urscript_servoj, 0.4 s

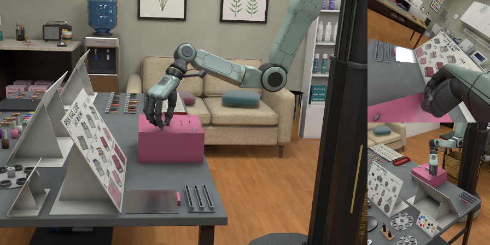R joints -1 13 96 25 -81 -42, 622 107 152, 2 0 -100, 71 70 2, 21, tips 19 35 149, 27 75 150, 5 75 150, -16 70 145. Torso joints 733. Base. Camera 698 1608 577, -10 -96 -27, -100 9 4
servoj([-0.0142, 0.2298, 1.6839, 0.4358, -1.4102, -0.7247])
rq_move(209)
set_thumb([0.019, 0.035, 0.149])
set_index([0.027, 0.075, 0.150])
set_middle([0.005, 0.075, 0.150])
set_ring([-0.016, 0.070, 0.145])
set_torso([0.733])
set_base([0.000, 0.000, 0.0000])

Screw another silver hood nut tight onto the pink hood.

servoj([-0.0163, 0.2271, 1.6801, 0.4353, -1.4028, -0.7259])
rq_move(243)
set_thumb([0.020, 0.045, 0.147])
set_index([0.027, 0.071, 0.149])
set_middle([0.006, 0.069, 0.147])
set_ring([-0.016, 0.069, 0.145])
set_base([0.000, 0.000, 0.0002])
